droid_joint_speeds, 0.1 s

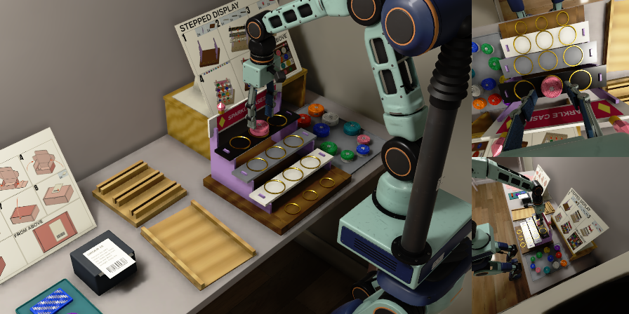R joints 4 21 6 102 -3 58 -2, 504 5 208, 0 0 -100, -8 100 0, 68. Torso joints 346. Base. Camera -510 1113 1206, 56 -56 -61, -71 -70 -1

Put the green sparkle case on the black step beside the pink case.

[0.24, -0.21, -0.08, 0.11, 0.06, 0.08, -0.26, 0.51, 0.000, 0.000, 0.000, 0.00]
